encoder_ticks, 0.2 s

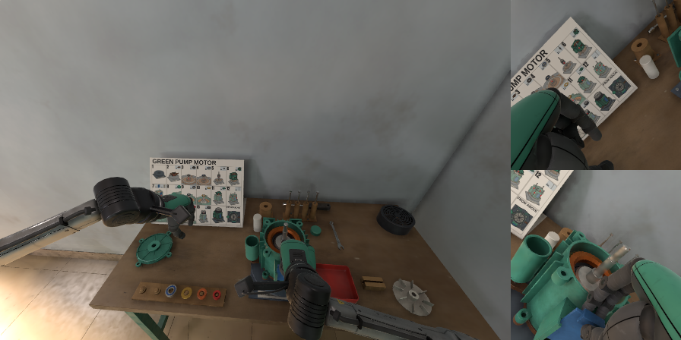R joints 37 38 -77 131 -6 -92 78, 367 -42 206, 23 -2 -97, 97 1 23, 8, tips 14 34 125, 24 57 126, 6 58 125, -10 43 56, -22 42 51. L joints 13 71 -21 136 45 -70 45, 399 230 280, 1 -1 -100, -99 14 -1, 13, tips 15 -27 124, 15 -67 125, 7 -44 74, -10 -40 66, -21 -40 59. Torso joints 374. Base. Camera 98 10 690, 82 9 -57, 11 -99 0
2473,2481,1174,3542,1980,1005,2939,8,14,34,125,24,57,126,6,58,125,-10,43,56,-22,42,51,2195,2851,1810,3593,2563,1255,2559,13,15,-27,124,15,-67,125,7,-44,74,-10,-40,66,-21,-40,59,374,0,0,2048

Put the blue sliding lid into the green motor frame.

2449,2492,1122,3537,1835,1032,2986,0,15,43,122,23,52,124,5,53,123,-11,44,55,-22,42,51,2197,2848,1808,3590,2562,1254,2557,14,15,-27,124,15,-67,125,7,-43,74,-10,-40,66,-21,-40,59,374,0,0,2048
